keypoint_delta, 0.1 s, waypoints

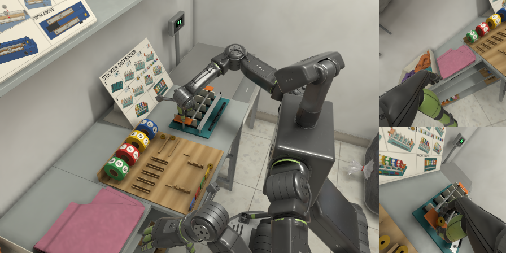R -27 930 1071, 1 100 0, 11 0 99, 19, tips 14 29 124, 24 65 126, 6 63 126, -11 42 56, -22 42 51. L -49 773 377, 1 100 0, 95 -1 -31, 96, tips 15 12 123, 21 -106 124, 4 -106 125, -13 -107 122, -28 -104 102. Base. Camera 1792, 0 68 73, 100 0 0

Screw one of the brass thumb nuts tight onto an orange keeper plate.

R500498500512500490487501510t501494500i500506499m500507499r500499502l500500501 L501500501498501500497499499 B500499500
